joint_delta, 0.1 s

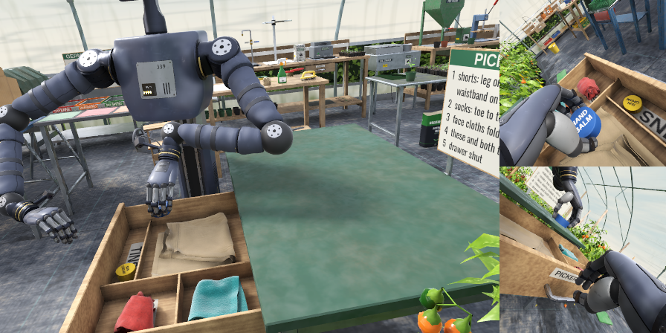R joints 44 61 -92 81 1 49 41, 429 -219 803, 18 59 -79, 16 77 61, 8, tips 15 35 124, 21 58 125, 4 58 125, -12 59 121, -27 61 109. L joints 43 33 -91 132 0 -96 94, 372 50 871, 11 -8 -99, -99 -2 -11, 50, tips 15 -12 125, 21 -78 126, 4 -78 125, -12 -71 122, -27 -74 109. Torso joints 742. Base. Camera 1148 473 1317, -91 -17 -38, -15 98 -9

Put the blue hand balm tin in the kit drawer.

R490458494411490609488501t500500500i500499500m500500500r500500500l500500500 L484430482476476457507485t499491499i500504500m501504499r500500500l500499500 B500500500
